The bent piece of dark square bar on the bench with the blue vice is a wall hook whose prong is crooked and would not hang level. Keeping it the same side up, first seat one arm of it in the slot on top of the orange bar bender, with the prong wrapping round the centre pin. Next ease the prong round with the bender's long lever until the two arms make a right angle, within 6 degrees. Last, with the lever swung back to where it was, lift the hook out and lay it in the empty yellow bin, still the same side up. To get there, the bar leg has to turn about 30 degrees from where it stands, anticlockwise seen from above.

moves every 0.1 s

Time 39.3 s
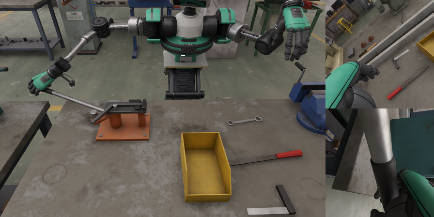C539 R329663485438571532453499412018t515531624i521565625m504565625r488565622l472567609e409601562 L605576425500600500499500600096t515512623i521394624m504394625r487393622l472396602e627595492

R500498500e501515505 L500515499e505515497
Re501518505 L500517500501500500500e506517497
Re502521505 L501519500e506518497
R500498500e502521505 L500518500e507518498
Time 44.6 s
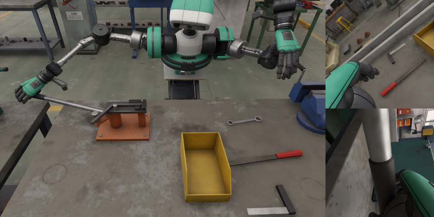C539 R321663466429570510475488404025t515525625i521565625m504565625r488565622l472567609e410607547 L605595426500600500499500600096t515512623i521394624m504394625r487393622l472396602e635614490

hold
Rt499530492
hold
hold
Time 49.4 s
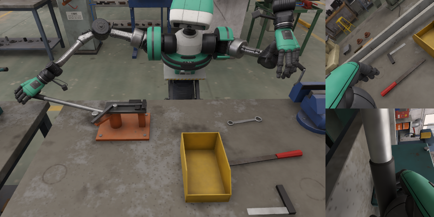C539 R322663465429570507478487404028t513521625i521565625m504565625r488565622l472567609e413598539 L605594427500600499499501600096t515512623i521394624m504394625r487393622l472396602e635614490

hold
R501501484
hold
hold
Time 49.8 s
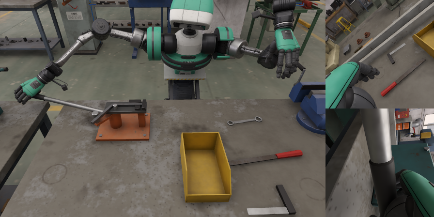C539 R322663465429570507478487403028t513521625i521565625m504565625r488565622l472567609e413598539 L605594427500600499499501600096t515512623i521394624m504394625r487393622l472396602e635614490

hold
hold
hold
Rt504533492
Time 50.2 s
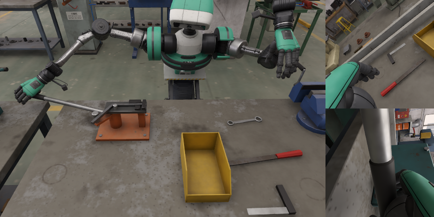C539 R322663465429570507478486403029t513521625i521565625m504565625r488565622l472567609e413598539 L605594427500600499499501600096t515512623i521394624m504394625r487393622l472396602e635614490

hold
hold
hold
hold
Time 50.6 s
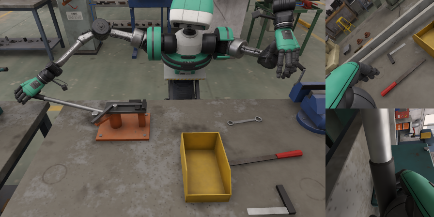C539 R322663465429570507478486403028t514521625i521565625m504565625r488565622l472567609e413598539 L605594427500600499499501600096t515512623i521394624m504394625r487393622l472396602e635614490

R502501484502501499500
hold
hold
hold
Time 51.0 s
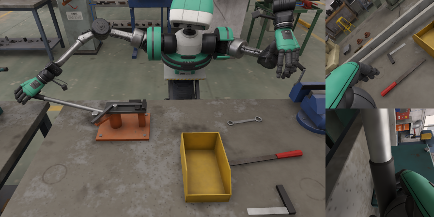C539 R322663464429570506479487403029t514521625i521565625m504565625r488565622l472567609e413597539 L605594427500600499499501600096t515512623i521394624m504394625r487393622l472396602e635614490

hold
hold
hold
hold
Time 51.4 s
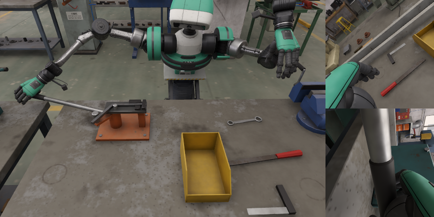C539 R322663464429570506479487403029t514521625i521565625m504565625r488565622l472567609e413597539 L605594427500600499499501600096t515512623i521394624m504394625r487393622l472396602e635614490

hold
hold
hold
hold
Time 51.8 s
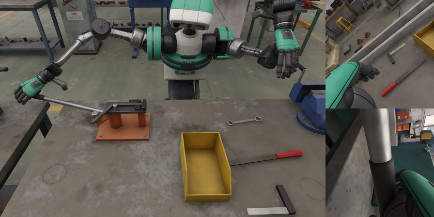C539 R322663464429570506479487403029t514521625i521565625m504565625r488565622l472567609e413597539 L605594427500600499499501600096t515512623i521394624m504394625r487393622l472396602e635614490

hold
hold
R501501484
hold
